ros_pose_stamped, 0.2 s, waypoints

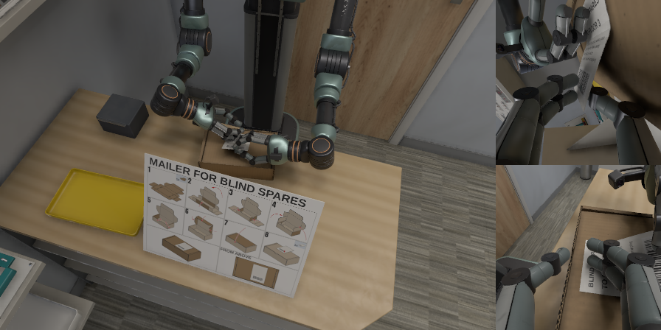R 458 -20 86, -16 85 -51, 97 24 10, 20, tips 0 -19 145, 12 18 146, -12 18 147. L 550 5 112, -5 -97 -22, 42 18 -89, 1, tips 0 11 146, 12 -7 146, -12 -8 146. Base. Camera 1099 123 905, -53 -9 -84, -19 98 1
right_pose: {position: {x: 0.4576, y: -0.0197, z: 0.0859}, orientation: {x: -0.517, y: -0.698, z: -0.337, w: 0.363}}
right_gripper: {position: 0.0197}
right_thumb: {thumb_x: 0.0000, thumb_y: -0.0188, thumb_z: 0.1454}
right_index: {index_x: 0.0115, index_y: 0.0180, index_z: 0.1464}
right_middle: {middle_x: -0.0115, middle_y: 0.0181, middle_z: 0.1466}
left_pose: {position: {x: 0.5495, y: 0.0048, z: 0.1116}, orientation: {x: 0.181, y: 0.760, z: -0.613, w: 0.116}}
left_gripper: {position: 0.0012}
left_thumb: {thumb_x: 0.0000, thumb_y: 0.0105, thumb_z: 0.1460}
left_index: {index_x: 0.0115, index_y: -0.0075, index_z: 0.1457}
left_middle: {middle_x: -0.0115, middle_y: -0.0080, middle_z: 0.1465}
base: {forward: 0.0000, left: 0.0000, turn_left: 0.000}

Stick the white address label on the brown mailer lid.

right_pose: {position: {x: 0.4566, y: -0.0197, z: 0.0811}, orientation: {x: -0.519, y: -0.698, z: -0.334, w: 0.362}}
right_gripper: {position: 0.0201}
right_thumb: {thumb_x: 0.0000, thumb_y: -0.0184, thumb_z: 0.1453}
right_middle: {middle_x: -0.0115, middle_y: 0.0175, middle_z: 0.1464}
left_pose: {position: {x: 0.5641, y: 0.0049, z: 0.1134}, orientation: {x: 0.177, y: 0.758, z: -0.617, w: 0.115}}
left_gripper: {position: 0.0145}
left_thumb: {thumb_x: 0.0000, thumb_y: 0.0164, thumb_z: 0.1451}
left_index: {index_x: 0.0115, index_y: -0.0140, index_z: 0.1463}
left_middle: {middle_x: -0.0115, middle_y: -0.0154, middle_z: 0.1460}
